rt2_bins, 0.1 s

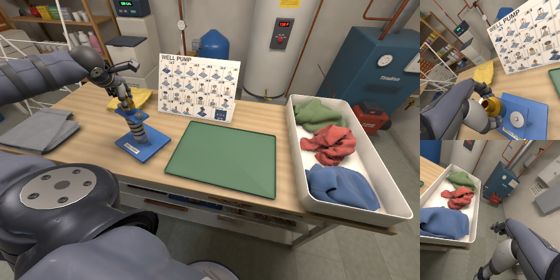R 516 -326 274, 0 0 -100, 100 0 0, 96, tips 15 -12 123, 21 106 124, 4 106 125, -13 107 122, -28 104 102. L 357 609 222, 0 0 -100, -65 -76 0, 43, tips 20 -18 125, 25 -75 125, 5 -76 125, -9 -41 57, -22 -41 52. Base. Head 36 47. Camera 115 46 586, 55 40 -73, 59 -81 0

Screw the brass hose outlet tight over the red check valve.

0 128 128 128 128 128 128 0 128 128 128 128 128 128 128 128 128 128 128 128 128 128 128 128 128 128 128 128 134 110 127 130 128 128 125 128 129 126 128 128 129 129 128 128 130 128 128 128 128 128
